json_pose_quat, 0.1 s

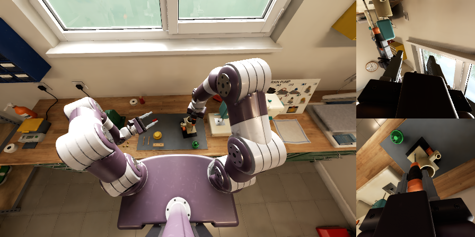R 382 -109 258, 1 0 -100, 41 91 1, 29. L 394 145 263, 60 -80 -7, 76 54 35, 54. Base. Camera 10 0 889, 52 -1 -86, -2 -100 0
{"right": {"position": [0.382, -0.109, 0.258], "rotation": [0.006, 0.208, 0.978, 0.002], "gripper": 0.029}, "left": {"position": [0.394, 0.145, 0.263], "rotation": [0.655, 0.438, 0.586, -0.191], "gripper": 0.054}, "base": [0.000, 0.000, 0.000]}

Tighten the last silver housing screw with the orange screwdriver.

{"right": {"position": [0.382, -0.108, 0.252], "rotation": [0.005, 0.160, 0.987, 0.002], "gripper": 0.000}}
